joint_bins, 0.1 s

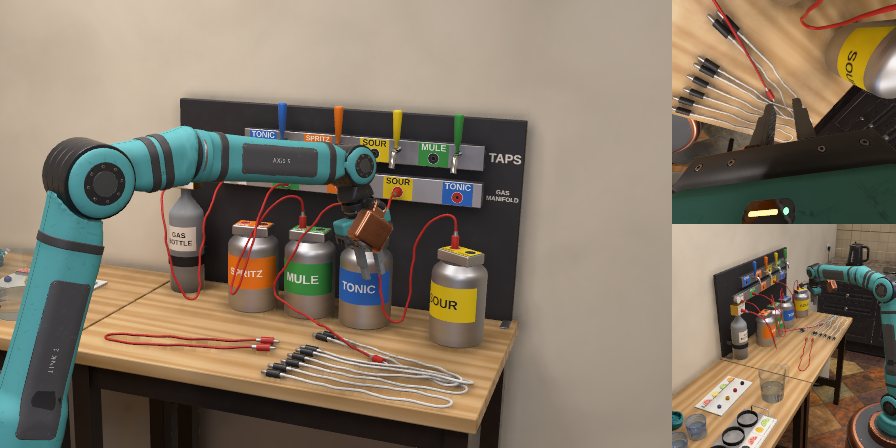R joints 49 12 86 -9 71 104, 531 -595 960, 0 -24 -97, 49 -85 21, 24. Camera -1212 -557 1493, 97 2 -24, 3 -100 3

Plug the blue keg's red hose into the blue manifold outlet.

125 129 130 114 130 132 57
